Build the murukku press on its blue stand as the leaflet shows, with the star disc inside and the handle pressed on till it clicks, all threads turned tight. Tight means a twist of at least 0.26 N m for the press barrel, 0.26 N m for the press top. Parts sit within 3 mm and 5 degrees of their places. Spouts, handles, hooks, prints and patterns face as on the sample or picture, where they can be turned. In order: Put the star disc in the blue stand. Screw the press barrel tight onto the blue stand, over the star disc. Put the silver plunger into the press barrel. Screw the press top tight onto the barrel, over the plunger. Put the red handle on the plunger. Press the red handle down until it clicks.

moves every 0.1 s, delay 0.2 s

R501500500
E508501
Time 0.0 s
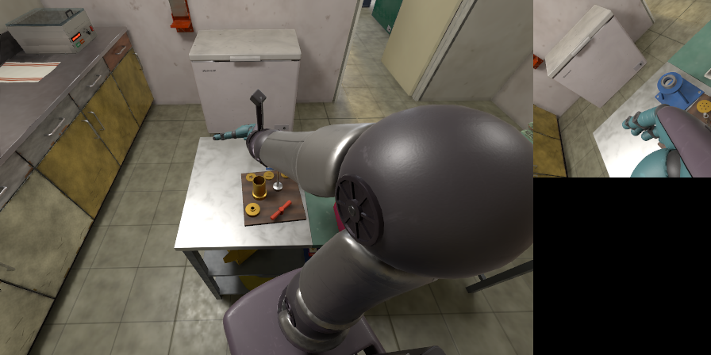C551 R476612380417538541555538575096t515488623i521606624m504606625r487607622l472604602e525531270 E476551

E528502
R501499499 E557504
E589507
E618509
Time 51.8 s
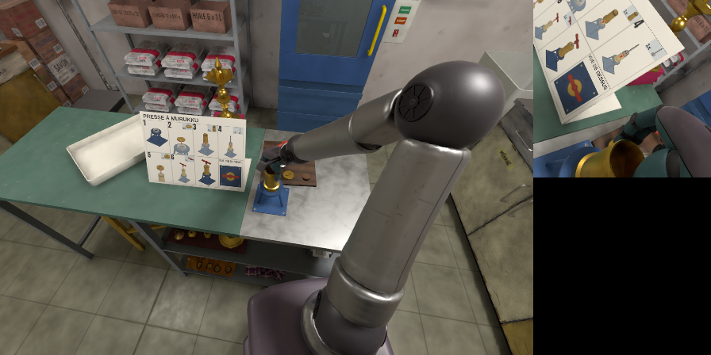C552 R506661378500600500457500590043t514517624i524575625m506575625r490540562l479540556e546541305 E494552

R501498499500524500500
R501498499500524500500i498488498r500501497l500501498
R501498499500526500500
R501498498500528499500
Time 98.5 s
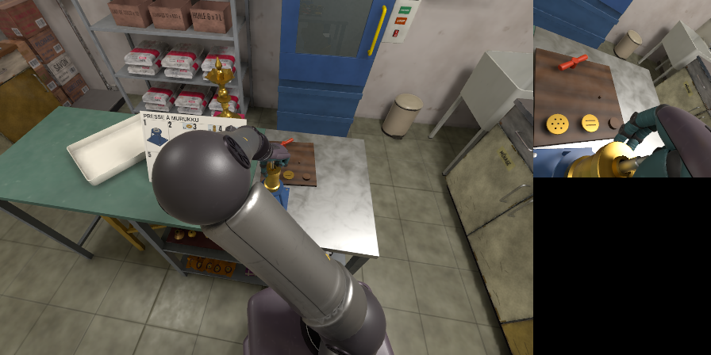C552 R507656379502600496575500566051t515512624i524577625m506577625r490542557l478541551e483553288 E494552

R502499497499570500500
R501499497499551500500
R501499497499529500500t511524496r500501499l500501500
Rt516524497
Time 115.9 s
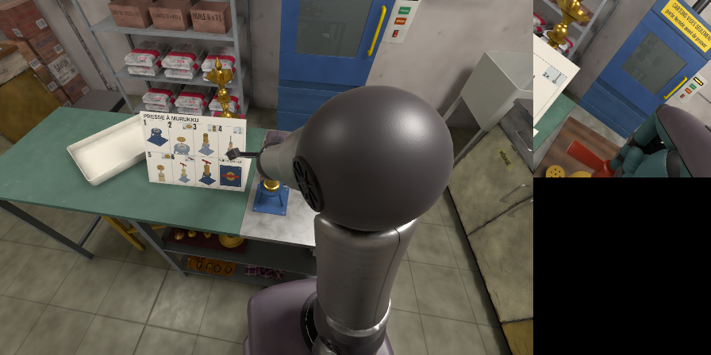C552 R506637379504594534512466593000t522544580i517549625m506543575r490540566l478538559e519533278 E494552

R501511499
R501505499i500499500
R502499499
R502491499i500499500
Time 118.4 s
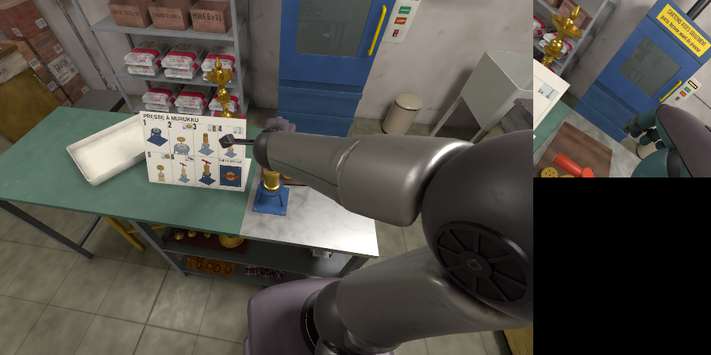C552 R506620371504595532512467594096t515490624i519602625m504604625r488600623l472599605e537530263 E494552

hold
Rr500501500
hold
hold
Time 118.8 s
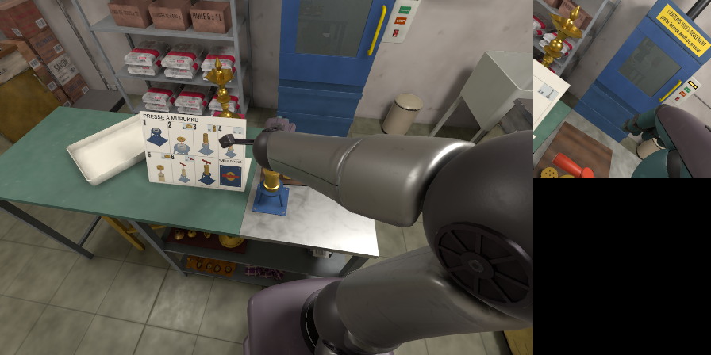C552 R506620371504595532512467594096t515488623i521601626m503607626r487607621l473601604e537530263 E494552

hold
hold
hold
hold
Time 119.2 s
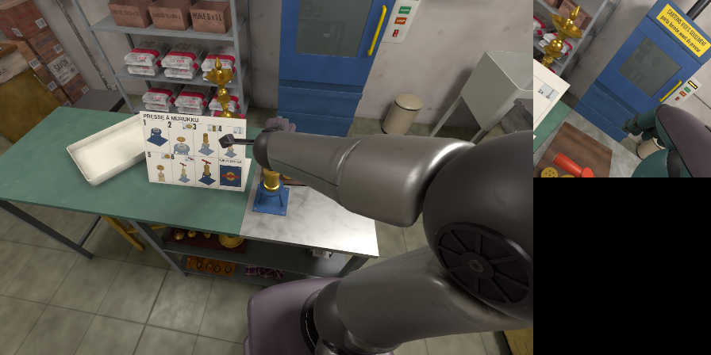C552 R506620371504595532512467594096t515488623i521601626m503607626r487607621l473601604e537530263 E494552

hold
hold
hold
hold
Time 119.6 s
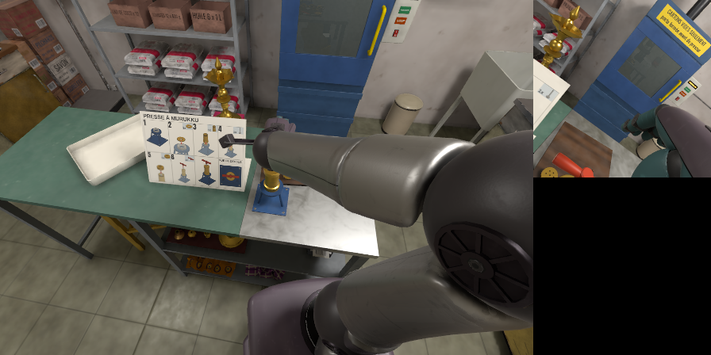C552 R506620371504595532512467594096t515488623i521601626m503607626r487607621l473601604e537530263 E494552

done
